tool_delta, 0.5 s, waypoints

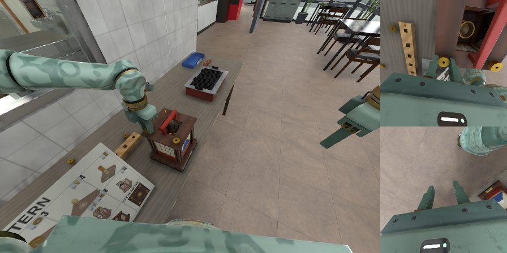R 390 287 194, 1 100 1, -90 1 -43, 46. L -169 387 313, 0 100 -1, 86 0 -51, 26. Base. Camera 1418, 0 77 64, 100 0 0

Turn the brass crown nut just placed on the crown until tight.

R500500500 L500500500500500382515 B500500500
